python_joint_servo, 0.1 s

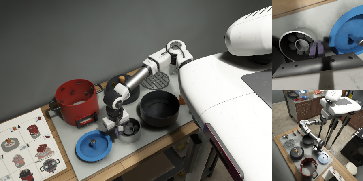R joints 0 101 -99 120 -85 77 -78, 463 360 60, 0 0 -100, -26 96 0, 4. Torso joints 679. Base. Camera -222 438 956, 71 -18 -68, -28 -96 -3
arm.servo_j([0.008, 1.767, -1.730, 2.087, -1.476, 1.336, -1.356])
arm.gripper.move(0.004)
torso.move(0.679)
base.move(0.000, 0.000, 0.000)

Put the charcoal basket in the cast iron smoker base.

arm.servo_j([0.020, 1.799, -1.678, 2.090, -1.424, 1.365, -1.367])
arm.gripper.move(0.000)
